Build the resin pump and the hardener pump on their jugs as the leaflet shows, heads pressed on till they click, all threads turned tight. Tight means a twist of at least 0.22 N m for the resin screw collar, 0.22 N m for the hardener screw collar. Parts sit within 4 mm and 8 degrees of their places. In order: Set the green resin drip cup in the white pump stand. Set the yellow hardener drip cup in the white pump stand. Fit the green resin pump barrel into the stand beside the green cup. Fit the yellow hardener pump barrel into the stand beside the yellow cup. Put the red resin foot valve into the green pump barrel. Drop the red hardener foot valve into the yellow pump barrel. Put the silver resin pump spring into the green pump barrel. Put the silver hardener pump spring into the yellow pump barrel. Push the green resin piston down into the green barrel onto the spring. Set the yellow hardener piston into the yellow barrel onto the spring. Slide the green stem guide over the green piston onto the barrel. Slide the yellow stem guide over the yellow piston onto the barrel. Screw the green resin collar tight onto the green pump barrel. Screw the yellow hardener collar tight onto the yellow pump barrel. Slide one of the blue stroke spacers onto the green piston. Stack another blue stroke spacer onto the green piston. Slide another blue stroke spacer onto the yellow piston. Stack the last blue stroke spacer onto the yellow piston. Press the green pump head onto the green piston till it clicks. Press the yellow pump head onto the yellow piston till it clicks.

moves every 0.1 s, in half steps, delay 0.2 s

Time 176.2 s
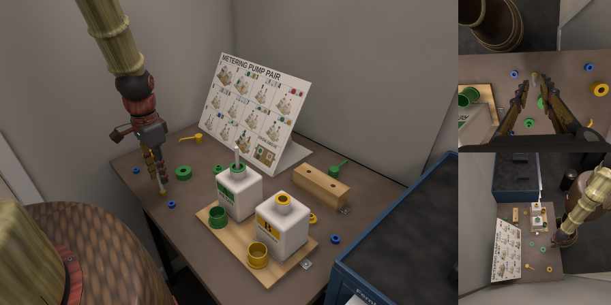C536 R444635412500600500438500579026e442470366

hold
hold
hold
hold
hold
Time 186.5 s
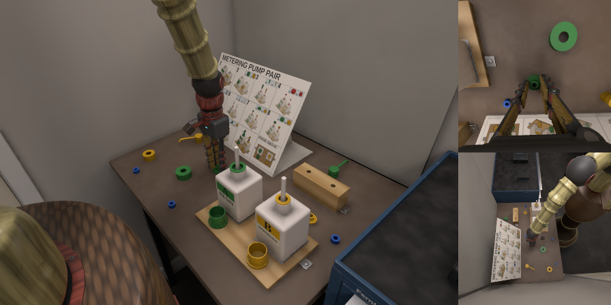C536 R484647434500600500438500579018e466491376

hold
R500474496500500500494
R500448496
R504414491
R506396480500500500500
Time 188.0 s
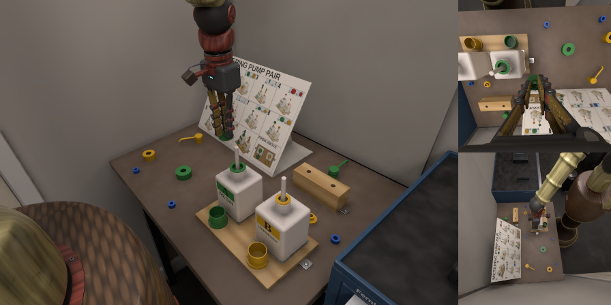C536 R496598409500600501438499579016e468446344

R529460437
R520486457
R509500478
hold
R500498496
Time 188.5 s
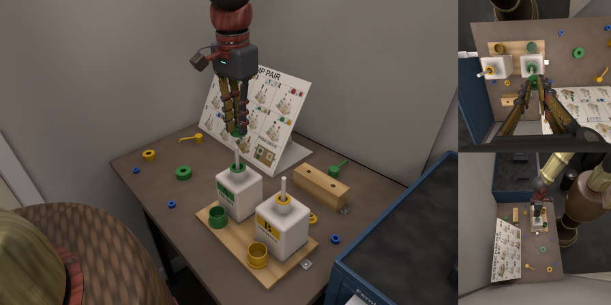C536 R503588394500600501438500579016e468439334

hold
hold
hold
R495502492
R488506489
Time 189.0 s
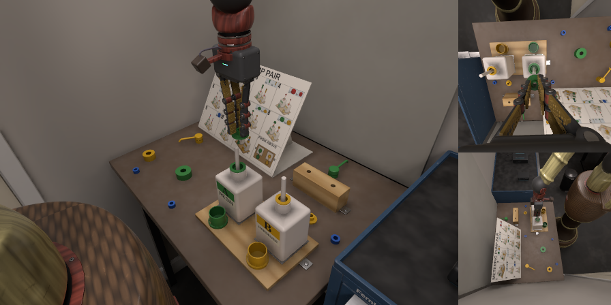C536 R503588393500600500438500579016e468439333

R486510485
R488508489
R492508491
R496510493
R497512495
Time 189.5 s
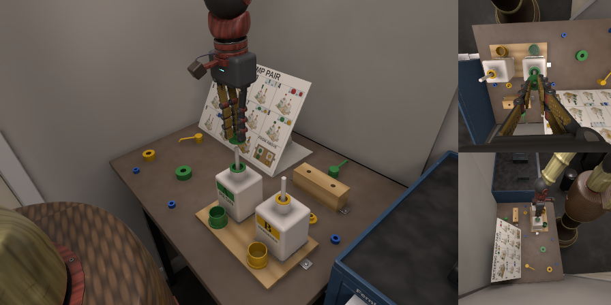C536 R501591391500600500438500579016e468439334

R498514497
R498512497
R500510496
hold
hold
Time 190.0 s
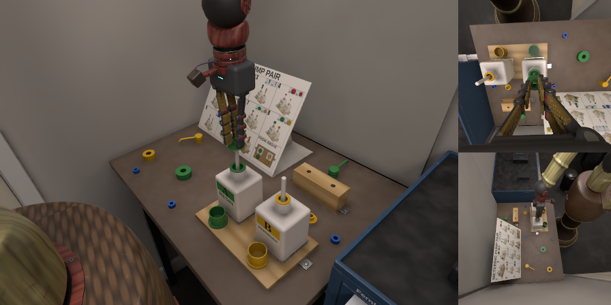C536 R500595391500600500438500579016e469441335

hold
hold
R498516497
R498536497
R500550496
R501546497
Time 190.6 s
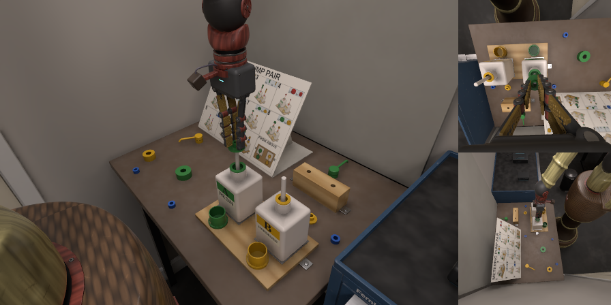C536 R500597391500600500438500579016e470444337

R498534494
R498520497
R499512498
R499512498
R501512497
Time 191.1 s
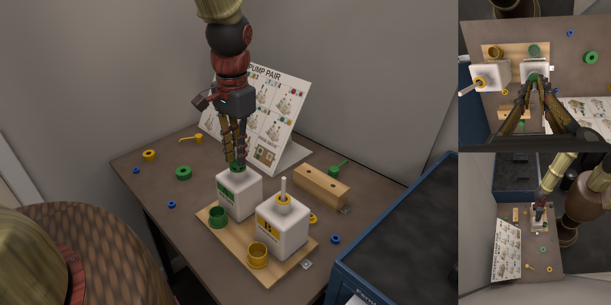C536 R500607391500600500438500579016e472449342

R501510497
hold
hold
R498502497
R498498497
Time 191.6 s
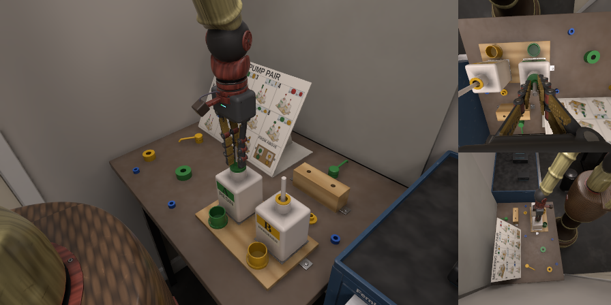C536 R501609391501600501438500579016e473450343

hold
R497498495
hold
R496498493
hold
